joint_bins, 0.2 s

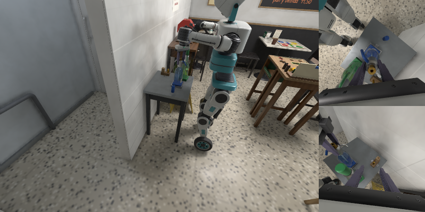R joints 44 79 -38 137 -103 66 20, 425 -233 1026, 48 33 -81, 57 -82 0, 60. L joints 98 13 -102 100 -84 78 -139, 398 0 946, 0 -1 -100, 71 71 0, 44. Torso joints 399. Base. Camera 214 1318 1496, 21 -74 -64, -95 -30 4

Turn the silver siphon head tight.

128 128 128 128 128 128 128 120 127 127 129 127 128 130 103 67 128 128 128 128
